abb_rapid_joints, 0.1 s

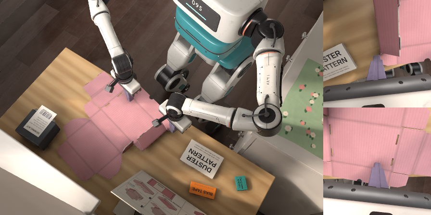R joints 78 21 -95 91 -100 77 -110, 453 -37 15, 0 9 -100, 1 -100 -9, 0. L joints 90 44 -109 109 -96 73 -113, 417 194 27, 0 1 -100, 1 -100 -1, 0. Torso joints 318. Base. Camera 786 477 1338, -28 -27 -92, -73 68 2
T_ROB_R: MoveAbsJ [78.1,20.9,-94.6,90.7,-99.6,76.7,-109.6], vmax, fine, tool0;
T_ROB_R: g_MoveTo 0.0;
T_ROB_L: MoveAbsJ [90.0,44.1,-108.6,109.2,-96.3,73.4,-113.5], vmax, fine, tool0;
T_ROB_L: g_MoveTo 0.0;
Set_torso [318.3];
Set_base [0.0,0.0,0.0];

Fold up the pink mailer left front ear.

T_ROB_R: MoveAbsJ [76.9,20.6,-95.3,89.6,-100.3,75.4,-110.3], vmax, fine, tool0;
T_ROB_L: MoveAbsJ [91.4,42.8,-107.0,109.4,-94.2,74.7,-112.5], vmax, fine, tool0;
Set_torso [317.3];
Set_base [0.0,-0.1,0.0];
